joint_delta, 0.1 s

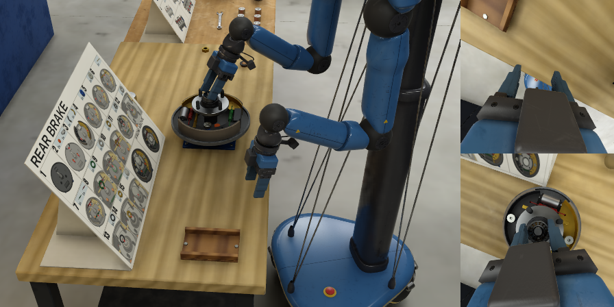R joints -12 -4 131 1 -97 -3, 471 -127 1026, 49 13 -86, 26 -96 0, 43. L joints 5 -9 127 0 -105 0, 402 244 949, 21 2 -98, 9 -100 0, 65. Torso joints 754. Base. Camera 677 1421 2038, -13 -77 -63, -98 18 -1

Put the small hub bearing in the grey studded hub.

R500500498500501500490 B500500500
